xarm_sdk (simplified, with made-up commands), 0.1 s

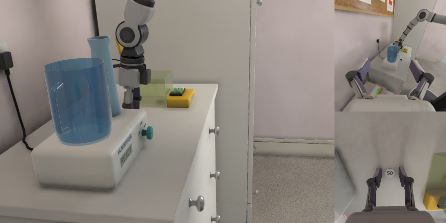R 629 -288 821, 10 0 -99, -5 -100 0, 44. L 520 368 1174, 36 -93 -8, -93 -37 4, 96. Camera 318 572 1143, 23 -92 -33, -97 -22 -6
right.set_servo_cartesian([629.2, -287.8, 820.7, -179.9, -5.8, -2.8])
right.set_gripper_position(385)
left.set_servo_cartesian([520.1, 367.8, 1174.3, 153.5, -85.0, -42.0])
left.set_gripper_position(850)

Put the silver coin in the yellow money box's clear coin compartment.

right.set_servo_cartesian([629.0, -287.7, 814.2, -179.9, -6.1, -2.8])
left.set_servo_cartesian([519.6, 368.0, 1174.5, 154.3, -85.0, -42.8])
